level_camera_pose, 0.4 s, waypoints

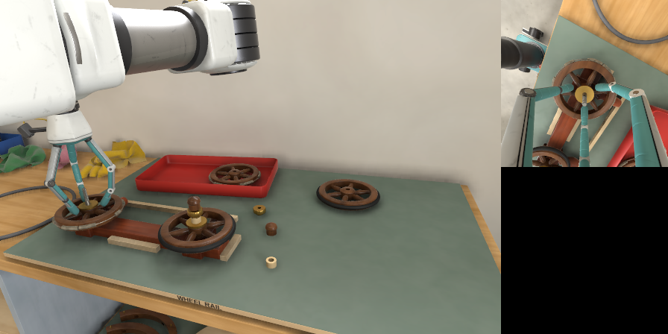R -376 334 656, -1 100 0, 41 0 91, 51, tips 0 -32 199, 28 16 200, -28 16 199. Base. Camera 415, -2 38 92, 100 6 0
R406583414499600500541500591051t500500500i500500500m500500500 B500500500

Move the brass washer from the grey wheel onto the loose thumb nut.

R406584414499600500541500591045t500505500i495497500m505497500
